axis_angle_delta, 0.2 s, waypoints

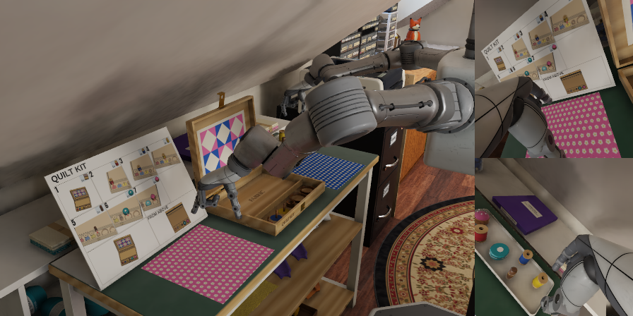R 753 -304 134, 0 0 -100, 96 27 0, 32, tips 13 17 134, 16 84 136, 7 47 80, -11 43 71. L 545 503 119, 0 0 -100, -90 -43 0, 73, tips 9 10 133, 17 -111 135, 7 -47 81, -11 -43 72. Base. Camera -113 1351 738, 52 -75 -40, -82 -57 0

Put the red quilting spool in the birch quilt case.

right position: 0.1 2.1 -0.5; rotation: -0.14 0.12 0.98 0.5; gripper: 2.1; thumb: 0.1 1.0 -0.1; index: 0.1 -0.9 -0.1; middle: 0.0 0.0 -0.3; ring: 0.0 0.0 -0.2
left position: 0.0 0.0 0.0; thumb: 0.0 0.0 0.0; index: 0.0 -0.2 0.0; middle: 0.0 0.0 0.0; ring: 0.0 0.0 0.1
base: 0.0 0.0 0.0
